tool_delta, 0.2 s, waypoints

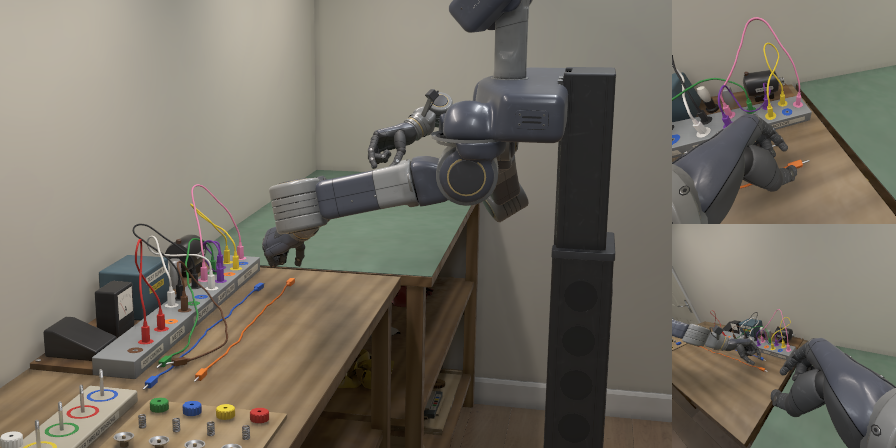R 111 439 2396, -17 69 -70, -98 -17 7, 14, tips 15 26 124, 15 67 126, 6 44 74, -10 41 66, -21 39 60. L -108 617 2189, 16 82 55, 96 0 -28, 13, tips 15 -27 125, 15 -67 125, 6 -43 74, -10 -40 66, -21 -39 60. Base. Camera 681, 0 24 97, 100 0 0

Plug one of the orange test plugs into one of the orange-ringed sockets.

R500500500500500500499t500500500i500500500m500500500r500500500l500500500 L492500519505505495499t500500500i501500500m500500500r500500500l500500500 B500500500
